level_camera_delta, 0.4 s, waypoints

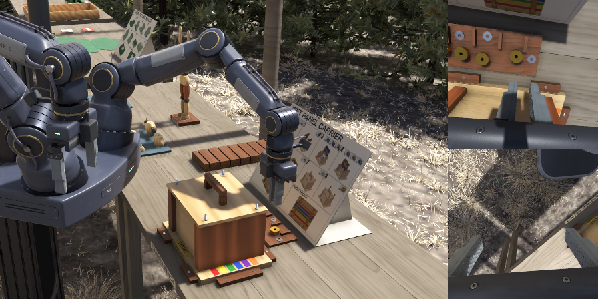R -281 488 961, 0 100 0, 27 0 96, 110. L 155 715 1281, -1 100 0, 45 1 -89, 15. Base. Camera 1629, 1 41 91, 100 -2 0

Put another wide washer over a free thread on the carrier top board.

R500500500 L517581490500510498500 B500500500
